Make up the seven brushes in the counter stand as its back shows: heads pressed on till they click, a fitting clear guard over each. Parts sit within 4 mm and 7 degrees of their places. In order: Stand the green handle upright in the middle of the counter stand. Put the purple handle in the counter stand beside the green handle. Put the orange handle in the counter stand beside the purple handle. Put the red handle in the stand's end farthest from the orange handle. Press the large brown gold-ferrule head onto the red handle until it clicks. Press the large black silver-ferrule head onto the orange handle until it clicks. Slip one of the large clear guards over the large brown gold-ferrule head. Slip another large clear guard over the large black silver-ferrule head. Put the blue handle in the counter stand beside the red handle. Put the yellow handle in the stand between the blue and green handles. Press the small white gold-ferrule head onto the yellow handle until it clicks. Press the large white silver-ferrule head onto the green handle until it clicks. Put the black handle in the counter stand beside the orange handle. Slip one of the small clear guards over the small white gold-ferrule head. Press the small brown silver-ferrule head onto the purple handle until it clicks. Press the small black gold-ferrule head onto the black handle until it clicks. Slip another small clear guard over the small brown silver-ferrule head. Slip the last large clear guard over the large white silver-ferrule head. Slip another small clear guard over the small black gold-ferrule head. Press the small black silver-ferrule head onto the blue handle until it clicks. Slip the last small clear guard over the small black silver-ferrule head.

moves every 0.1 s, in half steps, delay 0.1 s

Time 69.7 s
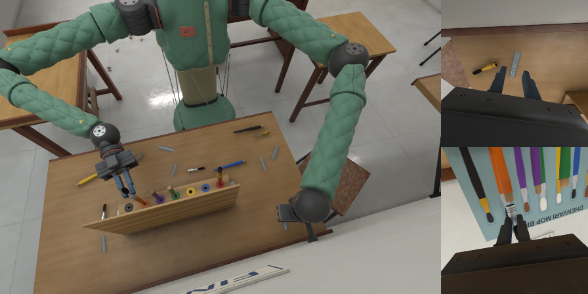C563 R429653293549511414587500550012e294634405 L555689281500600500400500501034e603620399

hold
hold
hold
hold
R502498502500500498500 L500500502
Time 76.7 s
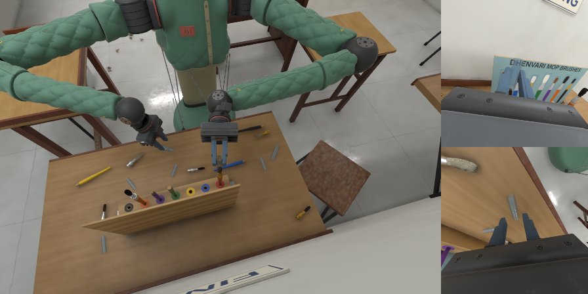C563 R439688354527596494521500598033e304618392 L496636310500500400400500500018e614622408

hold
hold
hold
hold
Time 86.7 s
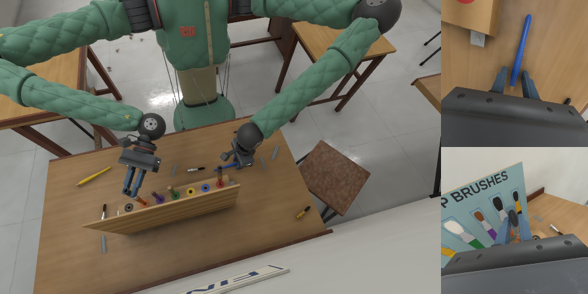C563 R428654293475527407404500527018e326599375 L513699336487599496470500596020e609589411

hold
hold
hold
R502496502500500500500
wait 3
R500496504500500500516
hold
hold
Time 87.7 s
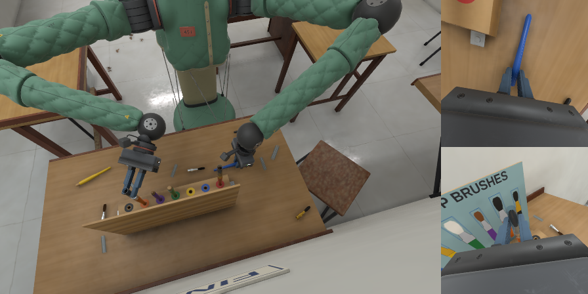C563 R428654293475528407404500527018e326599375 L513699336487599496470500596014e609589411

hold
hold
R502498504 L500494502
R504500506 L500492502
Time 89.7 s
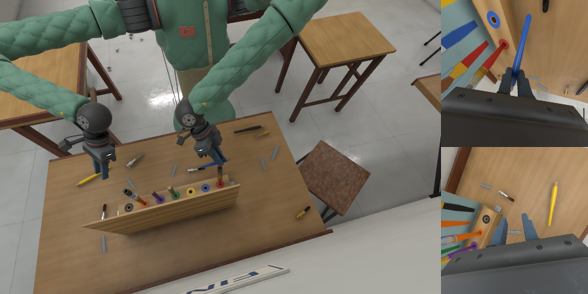C563 R392670314480585451421516560031e296612404 L497670326546579460528530591014e562554403

R434526509530516481500 L474470482491516468500e408488486
R434528509530516481500 L474470480491516466500
R436528509530518483500 L476474480491516466500e428512479
R438532511530518483500 L476476480491516464500e445530471
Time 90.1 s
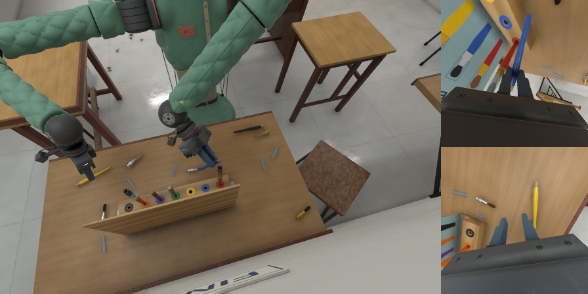C563 R378677316488596473431512572031e290617413 L491664322559563449546526585014e544548402

R442534513530516485500 L480480478491514464500e459542465
R448536513528516486500 L480482476491514464500e457542467
R458534511522514488500 L482484476491514464500e459546467
R472530508514508492500 L482486476491512464500e459546469
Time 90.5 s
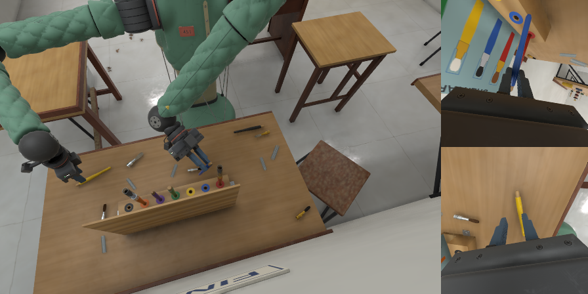C563 R366685318497600495442503581031e287621418 L486661316567544439560517578014e535553398

R488518508508504496500 L486492474491512464500e457548469
R496508504 L490496472491512464500e463550469
L496502474494510472500e468546473
L504506476496506482500
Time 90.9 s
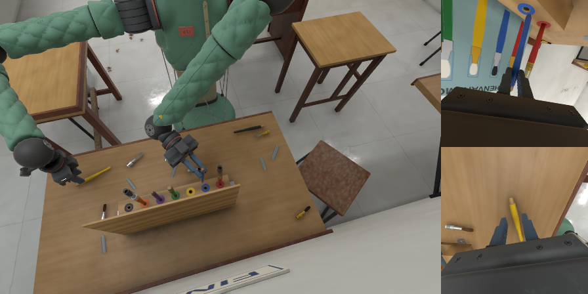C563 R363689318500600500444500583031e286622419 L483660310570522432569504572014e528561393

R502496504 L506506486498504490500
R502496504 L504502494
hold
hold
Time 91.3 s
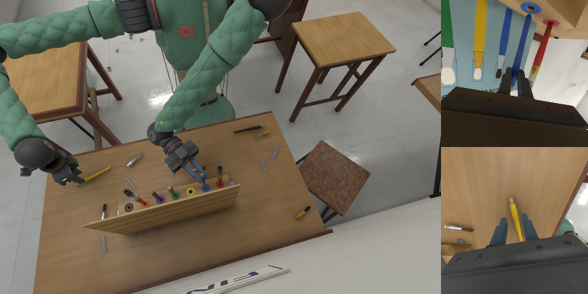C563 R363689319500600500444500583031e286622419 L483661307569517430571500570014e525564391

hold
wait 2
R502500502 L502500502
R502506502 L502506502
R502520502 L502522502e506544478
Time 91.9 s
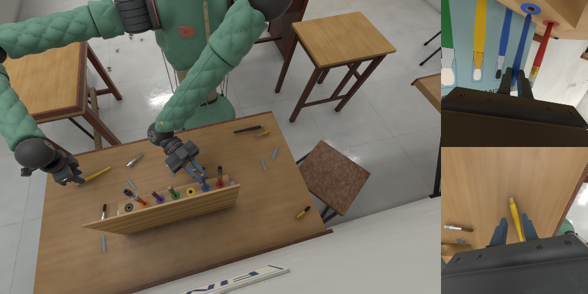C563 R363690319500600500444500583031e286622419 L483662307569517430571500570014e525564390

R502536502 L502536502e517566468
R502540502 L502544502e509566468
R502534502 L500540502
R500520504 L500526504
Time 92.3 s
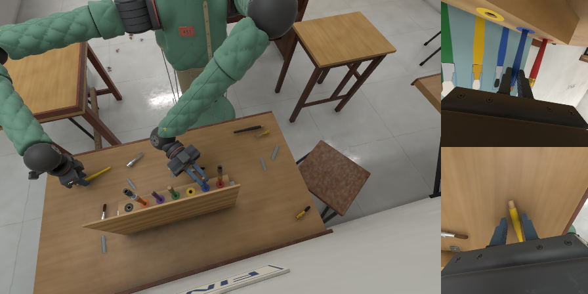C563 R363698318500600500444500583031e287623418 L484670307569517430571500570014e529572387

R500506504 L500512506
hold
hold
hold
R502498502500500502469
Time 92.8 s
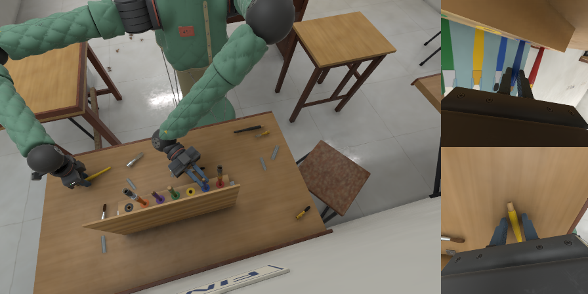C563 R363700319500600500444500583031e287623418 L484673307569516430571501570014e528575385

hold
R502496502500500500500
hold
hold
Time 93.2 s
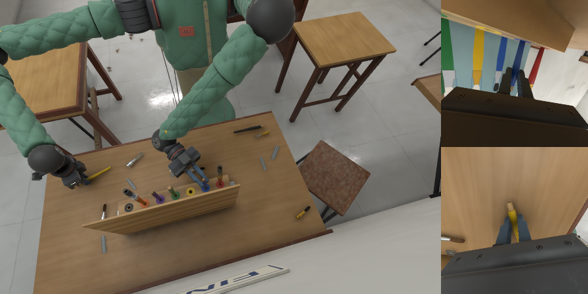C563 R363700319500600500444500583014e287623418 L484673307569516430571500570014e528575385

hold
hold
hold
L502498502500500500518
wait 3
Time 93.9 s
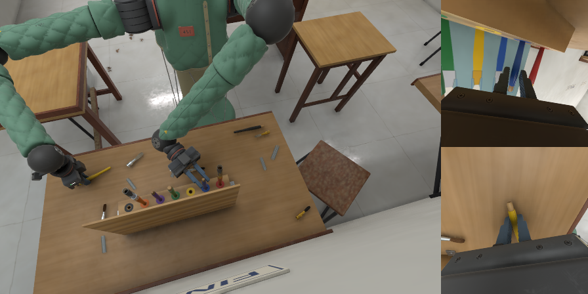C563 R363700319500600500444500583013e287623418 L483673307569516430571500570032e528575385

L500496504
R502492502 L498496506
R506484502496498500500 L492496514500498502500
R516470500492496502500 L486498528502498504500
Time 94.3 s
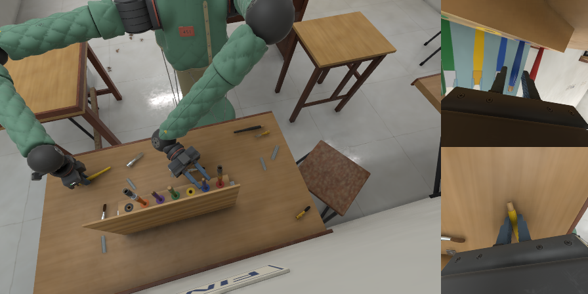C563 R363699318500600500444500583013e287623418 L483673307569516430571500570032e528575385

R530458495486492504500 L489500544502496510500
R548454491478486508500 L501502556502492520500
R562454491470482511500 L515502560504488528495
R572454491468482511500e516482474 L527504558507486532500e564512501
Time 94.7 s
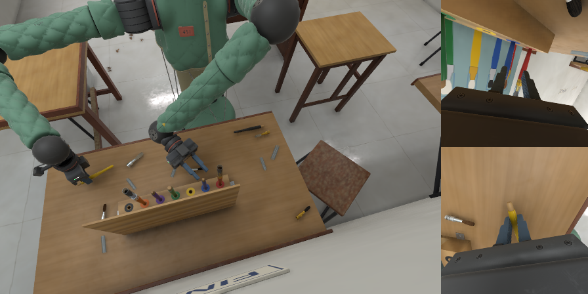C563 R373690317495599484436510576013e288621416 L482674318570527434566508574032e535575386

R574454493468482511500e519480468 L535504555507484534500e574512505
R576456493468482511500e521480464 L539504551507484534500e582516507
R578458493468482513500 L543504551507484534500e590520508
R582456493468482513500 L549504551507482534500e592522512
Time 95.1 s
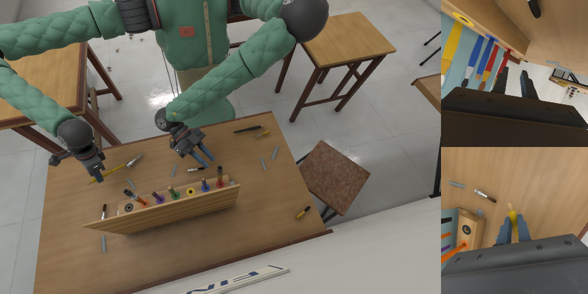C563 R386683315492593463427519565013e291618412 L489675328568546443556518581027e548576387

R582458495470484513500 L551502549507482534500e594522518
R584460497468484513500 L553502549509482534500e600522524
R588460496468482515500 L557502549509482534500
R588462496468482515500 L561504549509480534500
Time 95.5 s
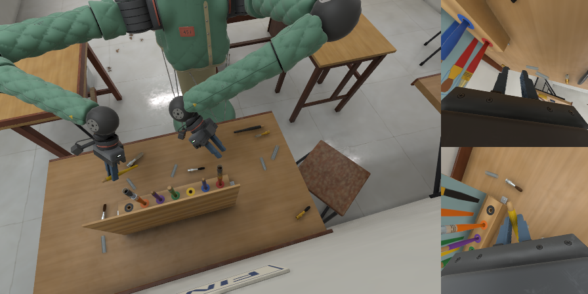C563 R404674313489581442417525550013e297613402 L500676338561565454540525588027e570579392

R588464496468484515500 L561506547509480532500
R586466496468486515500 L561504545509480532500
R588468496468484517500e569476431 L559504545509480532500e595532548
R588470496468484517500e575474431 L561506547509478532500e593532554
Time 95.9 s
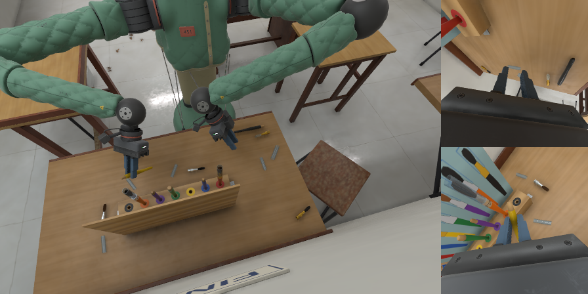C563 R423667312489564424409525534013e308608389 L512677348549580467520527594027e593584402

R586472497468486517500 L561508545509478530500
R582476495470486517500 L561508543511478530500
R582478493468486517500 L559508543511478532500
R578480493468488517500e587490440 L555512543511478530500
